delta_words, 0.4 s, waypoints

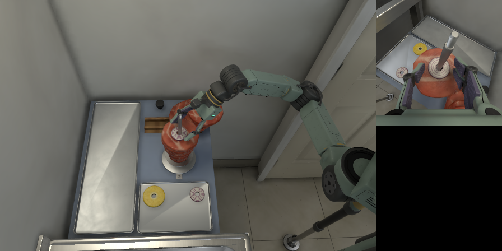R 18 861 546, -62 74 -28, -53 -12 84, 66. Base. Camera 1089, 4 84 54, 100 -4 0

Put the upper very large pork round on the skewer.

R right 35 up 41 away 20 tipnear 7 ccw 2 tipleft 1 B500500500
